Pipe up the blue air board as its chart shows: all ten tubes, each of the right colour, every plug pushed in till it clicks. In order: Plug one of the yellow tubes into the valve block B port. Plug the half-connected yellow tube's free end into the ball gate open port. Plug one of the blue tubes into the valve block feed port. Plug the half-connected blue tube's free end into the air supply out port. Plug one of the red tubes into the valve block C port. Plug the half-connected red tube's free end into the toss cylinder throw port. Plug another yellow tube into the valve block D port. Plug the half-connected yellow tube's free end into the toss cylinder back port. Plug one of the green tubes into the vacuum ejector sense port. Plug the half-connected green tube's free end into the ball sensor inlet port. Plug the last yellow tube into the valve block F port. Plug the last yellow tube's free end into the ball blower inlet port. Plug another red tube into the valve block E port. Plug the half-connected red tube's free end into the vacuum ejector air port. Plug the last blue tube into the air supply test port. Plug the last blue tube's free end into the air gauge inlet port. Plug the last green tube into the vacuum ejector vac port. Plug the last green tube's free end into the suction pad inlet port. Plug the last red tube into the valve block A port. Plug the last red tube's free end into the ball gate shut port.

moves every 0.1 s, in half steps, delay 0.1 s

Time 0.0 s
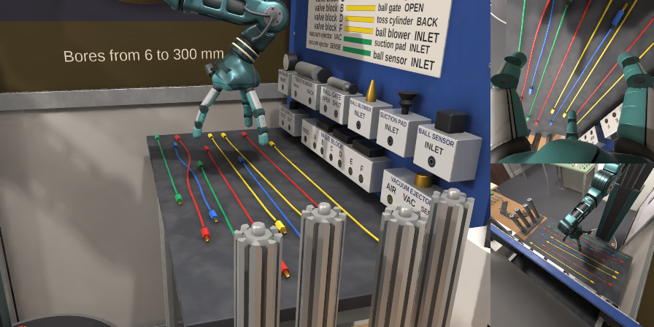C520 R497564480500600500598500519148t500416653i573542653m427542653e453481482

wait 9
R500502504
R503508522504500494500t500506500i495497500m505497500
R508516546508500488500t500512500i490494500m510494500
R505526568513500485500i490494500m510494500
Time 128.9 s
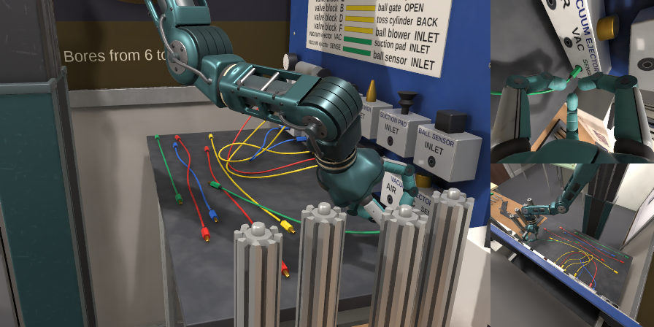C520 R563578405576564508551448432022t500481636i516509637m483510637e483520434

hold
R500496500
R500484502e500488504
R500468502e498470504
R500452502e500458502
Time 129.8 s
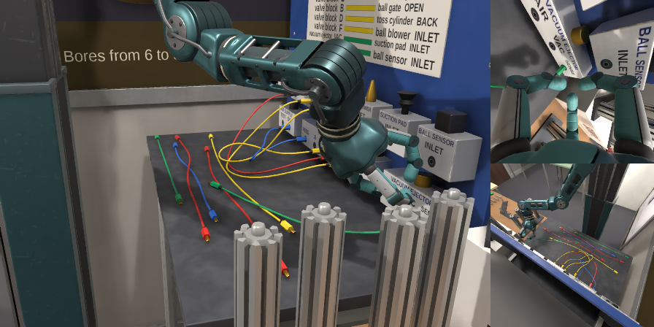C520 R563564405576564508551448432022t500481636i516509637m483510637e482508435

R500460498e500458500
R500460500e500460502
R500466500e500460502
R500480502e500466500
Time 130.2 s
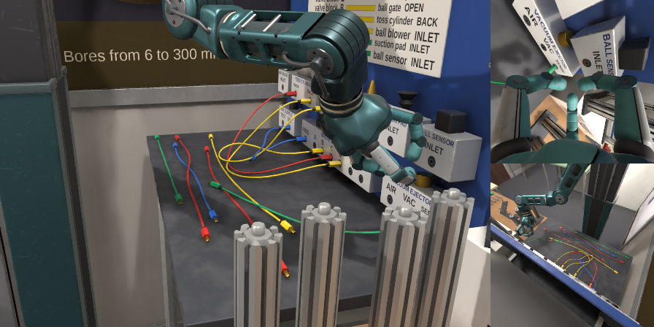C520 R563556405576564508551448432022t500481636i516509637m483510637e482500435

R500494500e500482500
Re500496502
hold
hold
hold
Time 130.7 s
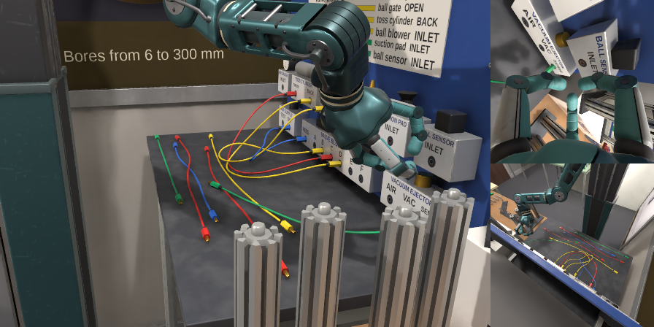C520 R563555405576564508551448432022t500481636i516509637m483510637e483497435

R492500503498492502500
R483502508498482504500
R466506515496474504500
R451510523494468503500
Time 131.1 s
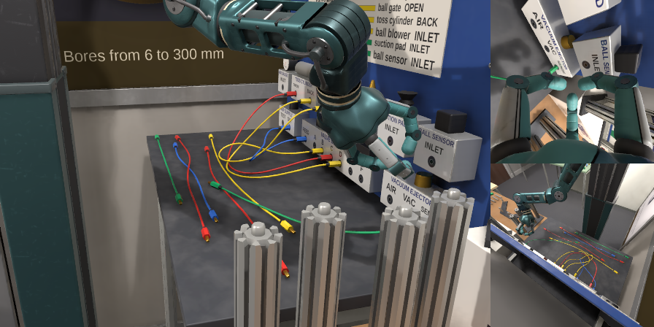C520 R559556406574566515559447439022t500481636i516509637m483510637e482497434

R441514528492466503500
R436516532492464501500
R436520534492464501500
R438522532492464501500
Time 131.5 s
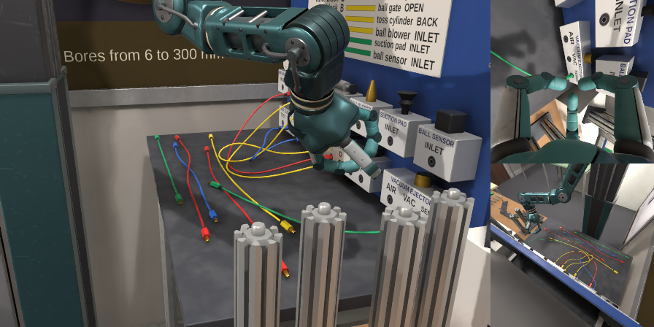C520 R546559413567568529573445460022t500481636i516509637m483510637e477501438

R443524530492464501500
R445526530492462499500
R447526531492462499500
R451526529492464499500
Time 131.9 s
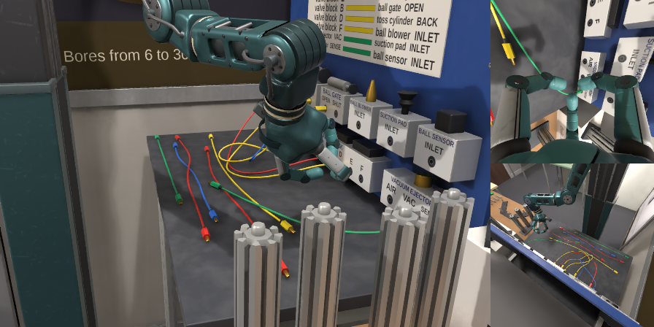C520 R534565420558570542580443484022t500481636i516509637m483510637e472504442

R451528531492464499500
R452530531492462499500
R454530533494462501500
R454528535494464501500
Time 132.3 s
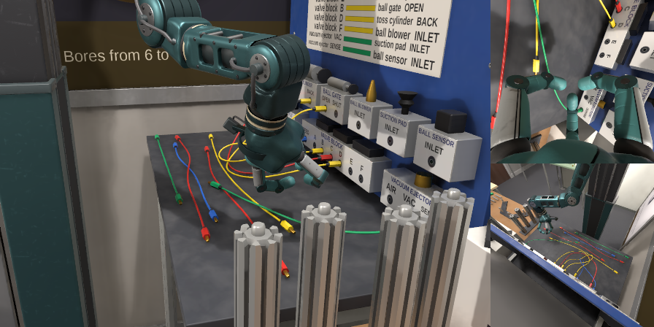C520 R523571427545572553581442509022t500481636i516509637m483510637e469506447

R454526535494464503500
R454526539495464506500
R457524544495464508500
R457522548495464508500
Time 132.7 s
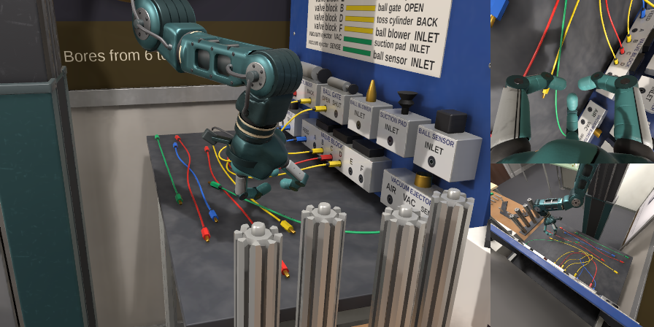C520 R513577435528575560577445533022t500481636i516509637m483510637e465508452

R458516552495464512500
R460512556494466515500
R461510562494470519500
R463508565494472523500
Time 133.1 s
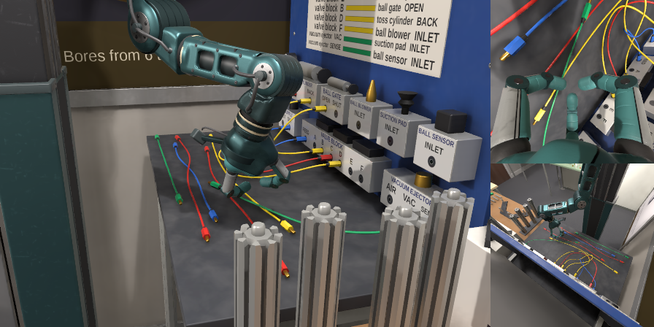C520 R504580447505579561572455553022t500481636i516509637m483510637e462510459

R467506563492476523500
R472508559494480521500
R479512550494486515500
R484516541497492512500
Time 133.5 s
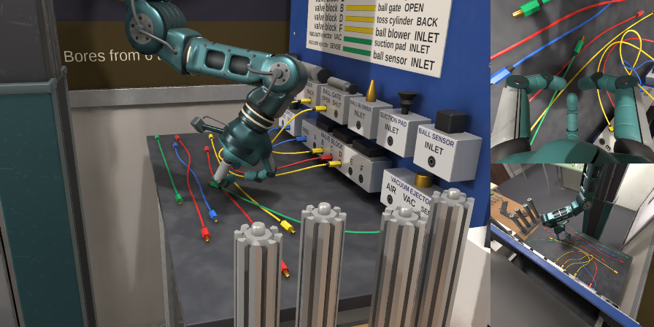C520 R497582459484582555569469566022t500481636i516509637m483510637e460510463

R490512523
hold
R500500500500500500500
hold
hold
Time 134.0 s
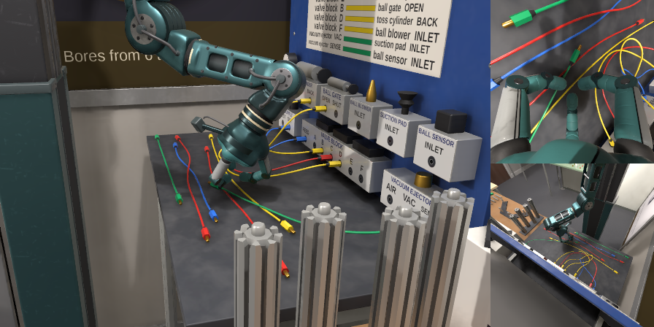C520 R496583462481582554569472567022t500481636i516509637m483510637e460510464

R494492499501494494500
R484486500501486488500
R472480519500482484500
R464482538500482482500
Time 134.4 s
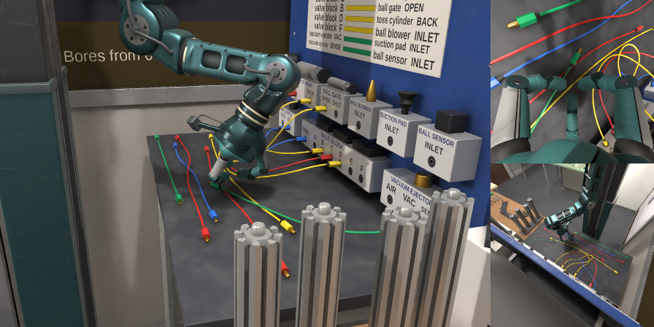C520 R493581464482583553561467572022t500481636i516509637m483510637e453511466

R471508545496482496500
R484540537493484509500
R498556520493488513500
R501554506495492510500
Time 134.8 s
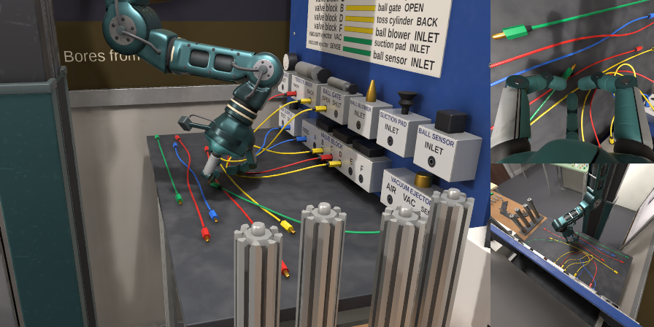C520 R489587471475585547552471580022t500481636i516509637m483510637e451511467

R502542498498494504500
R500530498t500503500i498499500m503498500
R498516500t500505500i496497500m505497500
R496510500
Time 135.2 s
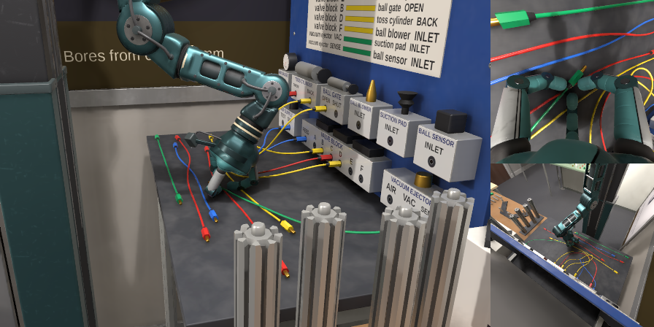C520 R489593471473585545550472582017t500483636i515509637m485508636e455511467

Rt500504500i496497500m504498500
R494510501t500504500i495497500m504498500
R494510501t500504500i499500500m504498500
Rt500499500m504498500
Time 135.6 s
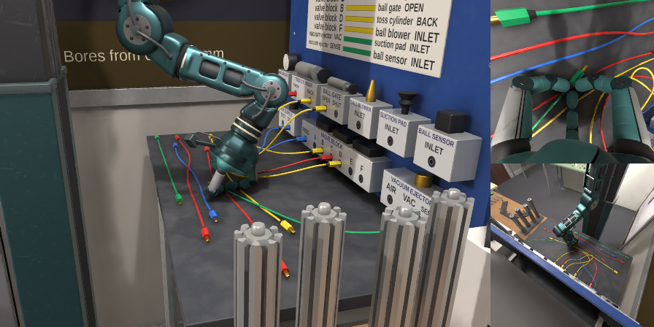C520 R490593470473585545550472582010t500487637i512507637m489506636e455511467

Rm504498501
Rm504498501
R496502500m504498501
R501496494t500500501m500500499
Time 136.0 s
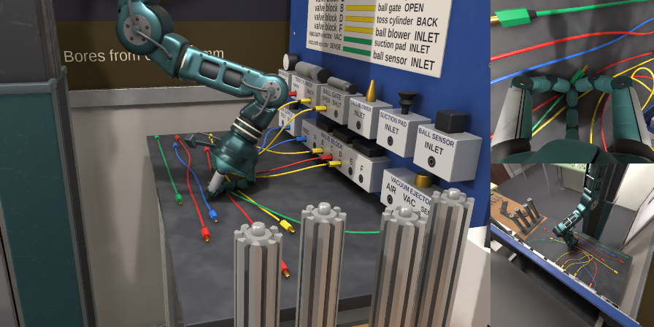C520 R490593470473585545550472582007t500486636i512507636m493504637e455511467

R510494485t500504498i495497497m504498496
R521492474t500505498m504498496
R527490469i495497496m504498497
R527486471t500503498i496498497m504498497
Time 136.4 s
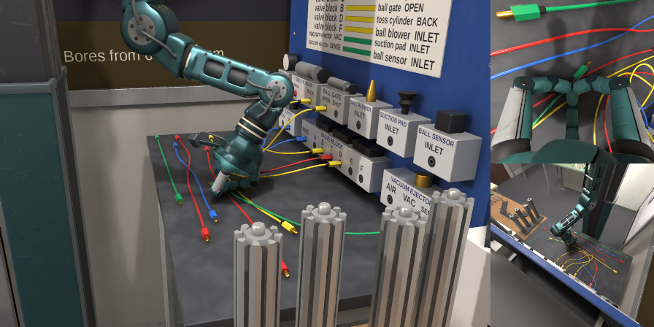C520 R493591466473585545551473582001t500490635i509505634m495503634e459511466

R518480480t500503502i498499502m502499503
R509472489
R502464496t500503501i497498501m501499502
R500460500t500505500i495497500
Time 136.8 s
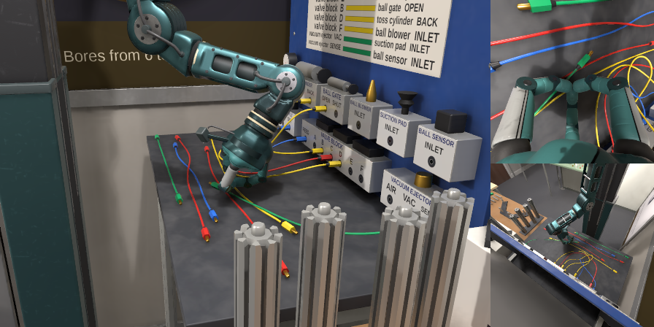C520 R496586463472585545551473582000t500491638i509505637m495503638e460511465

R500472500t500503497i497498497m504498497
Rt500504497i496498497
Ri496498496
hold
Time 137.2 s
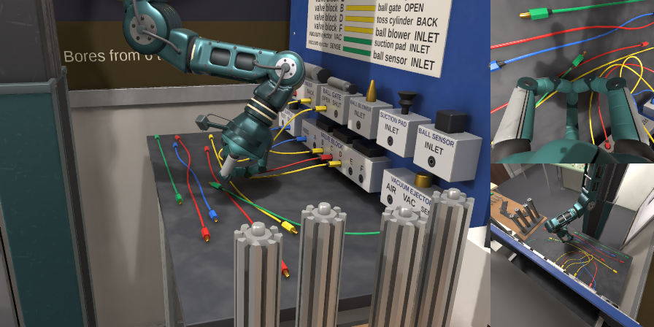C520 R496582463472585545551473582000t500492637i508505637m495503637e459511466

R498498500500500496500t500503498i497498498m503498498
R496492500503498490500t500497498i501501498m497502498
R492492501507496489500t500491499i506504499m491505499
R492498503509498489500t500489499i509505499m489507499
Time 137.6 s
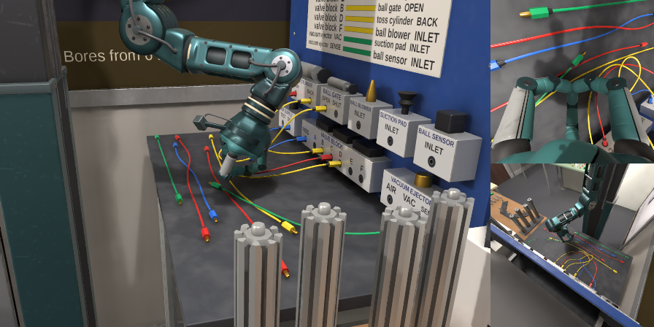C520 R495581463476585547548468582004t500489636i509505636m492504636e455511466

R494504503507500495500m491505501
R500504504501504508500t500496500
R504506504500506516500t500499500
R503508506500506516500t500501500
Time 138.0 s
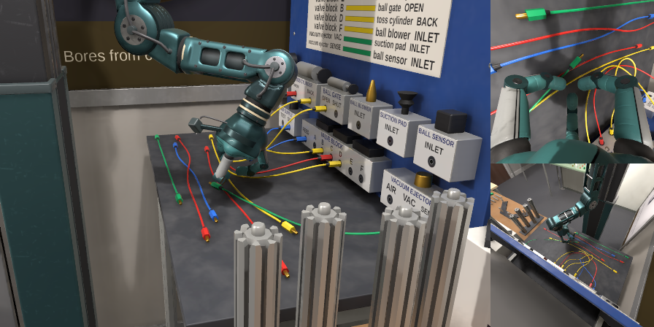C520 R494582464475583550551468580022t500480636i517510636m484509636e457511466

R499510506499504512500
hold
R500500502500500502500
hold
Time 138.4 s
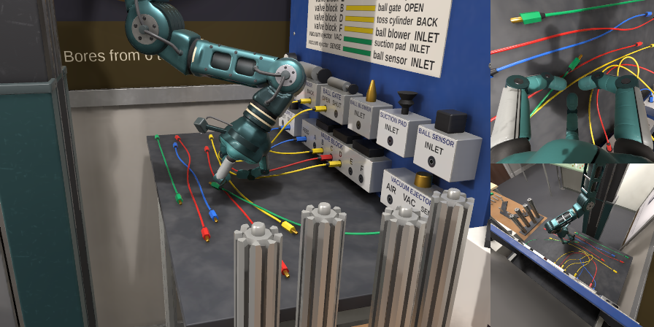C520 R494583465471582550554471579021t500481636i517510636m484509636e460511465

hold
R484496496499498494500
R470488497497494486500
R466482515498498480500
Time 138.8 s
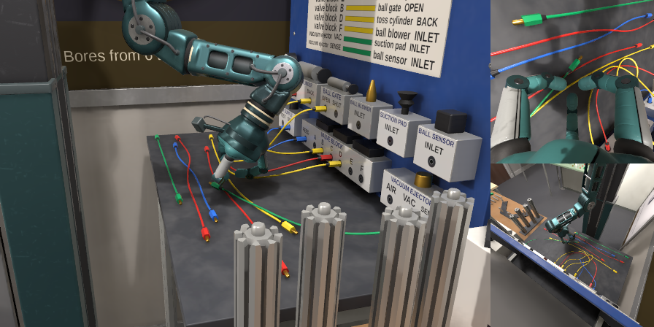C520 R492582464474583549551469580021t500481636i517510636m484509636e454511467

R475484532502504482500
R489512533500506498500
R500542522495506514500
R507554509494504515500
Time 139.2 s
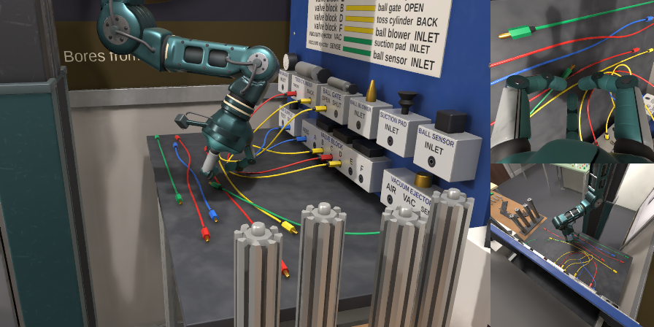C520 R488584470478585548553469579021t500481636i517510636m484509636e449511468

R504552500495502510500
R500540500498500504500
R498528502t500503500i498499500m502499500
R498516500t500505500i496498500m504497500
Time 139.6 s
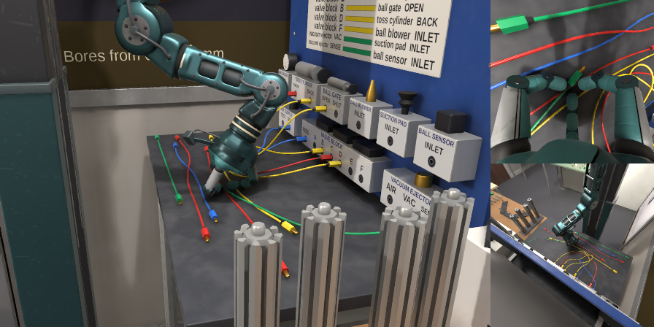C520 R489593470474585547554473579020t500482636i517510636m484509636e455511467

R498510500
R498510502500500502500t500504501i496498500m503498501
R498510502t500503501i496498500m503498501
R496510502t500503501i496498500m503498501
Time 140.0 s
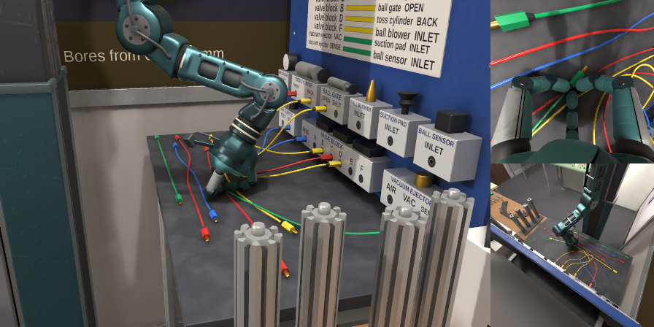C520 R490593470475585546554473580010t500487636i513507636m489507635e455511467

Rt500498500i501500500m503498501
Rm503498501
Rm501500501
R496502500t500503499i495497498m503498498
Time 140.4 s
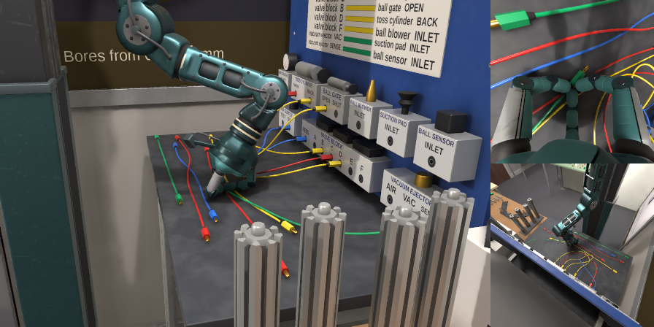C520 R490593470475585546554473580008t500487635i513508636m492505636e455511467

R501496494
R512492483
R523490470t500504498i496498498
R526490464t500503498i497498498m503498498
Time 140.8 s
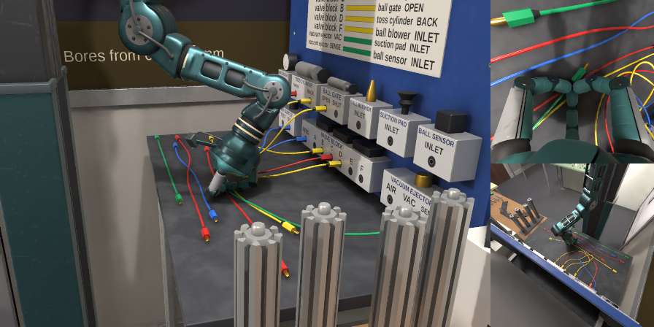C520 R492592467474585546554473580001t500490635i509505634m493504634e458511466

R528488467t500503499i497498498m504498498
R520480478t500502502i498499502m502499502
R511472487t500503502
R502464496t500503502i497499502m503498502
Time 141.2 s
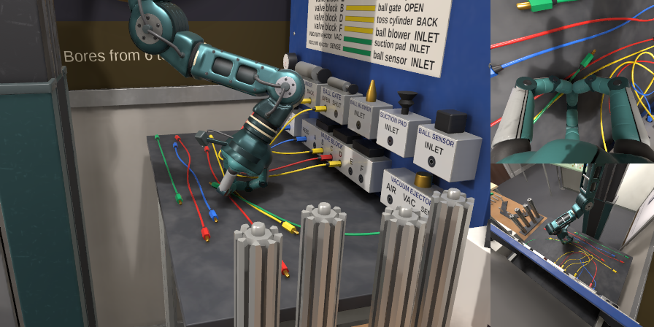C520 R496588461474585546554473580000t500492637i508505636m493504637e461510465

R498462500t500504500i496498500
R498476502t500503497i497498497m504498497
R500492500t500504497i496497497m505497496
Rt500505497
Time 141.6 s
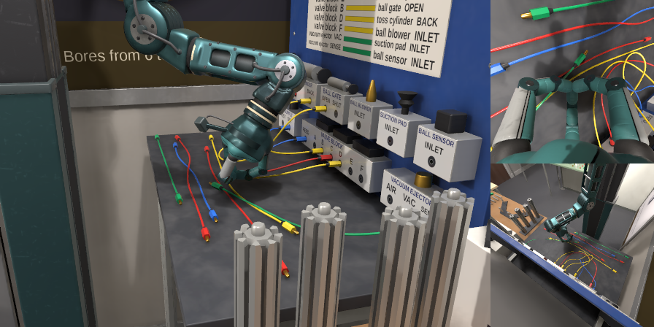C520 R496583461474585546554473580000t500492638i507504637m494504637e459511465

hold
Rt500501498i499499498m501499498
Rt500493499i504502499m495503499
Rt500488499i508505500m490506499
Rt500489499i508505500
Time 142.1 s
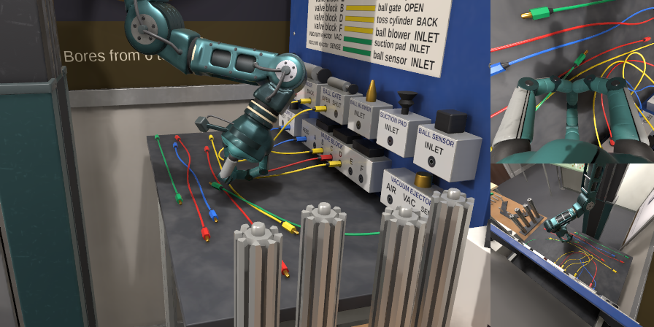C520 R496583461474585546554473580003t500489637i509505636m492505637e459511465

Rm493504500
Rt500498500
hold
R498498500
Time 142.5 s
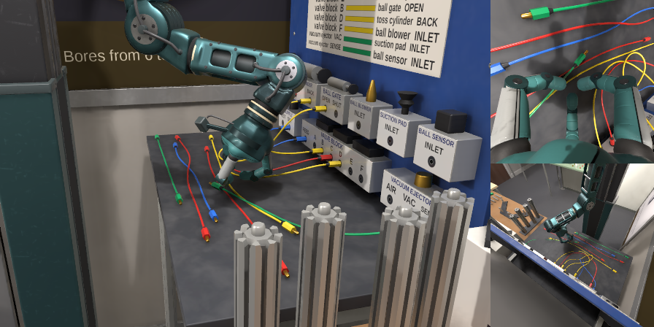C520 R496583461474585546554473580021t500480637i516509637m484509636e459511465

R490492501498494496500
R481486504497486492500
R465482523501482486500
R455482544506480485500
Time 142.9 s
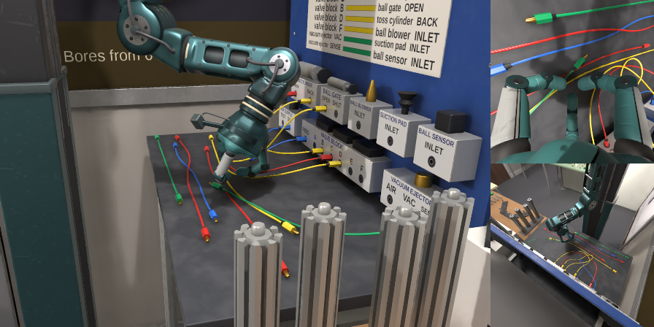C520 R492580463475586544546471584021t500481637i516509637m483510636e452511467

R460502552504484496500
R477528550501490510500
R492548533498494516500
R501554512497496512500
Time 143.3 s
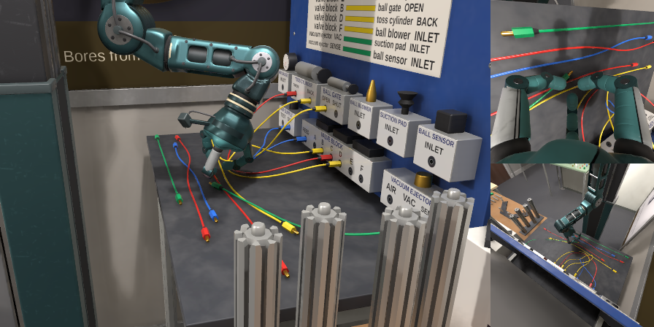C520 R486585473469585542539471587021t500481637i516509637m483510636e448511468

R502546502497498506500
R496532498
R479516486
R465506472
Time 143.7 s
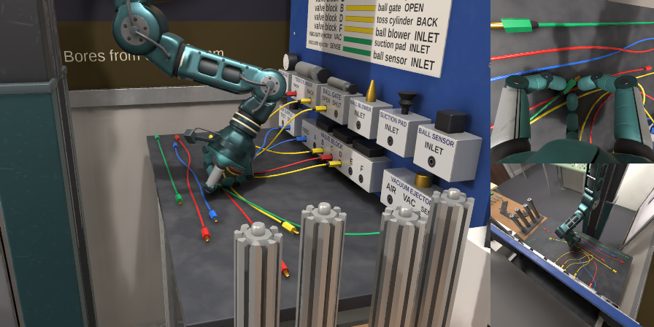C520 R485592472466585541539473588021t500481637i516509637m483510636e451511468

R470500475
R489500489
R511504493
R521506490
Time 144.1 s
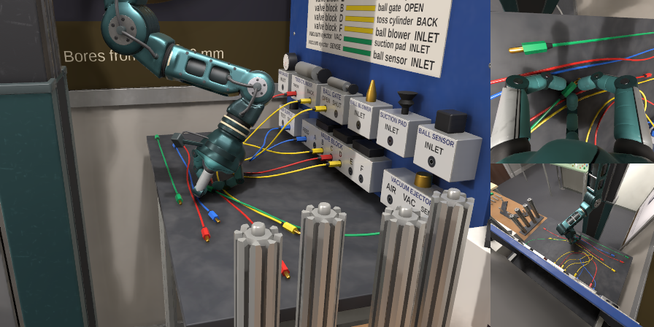C520 R482592468466585541539473588021t500481637i516509637m484509636e449511468

R519506490
R511504495
Rm498501502
Rm497502503
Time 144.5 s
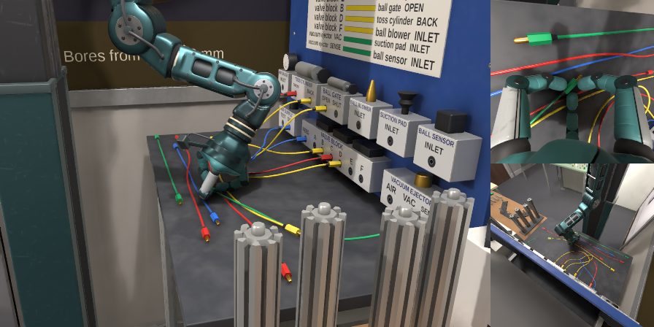C520 R484593467466585541539474588019t500481636i516509637m485508635e451511467

Rt500498500i502501500m495503503
R500498502500496500500t500495500i503502500m493504503
R496494504500494500500m492505503
R489494513t500495501
R484498518502498500500t500499501m495503502
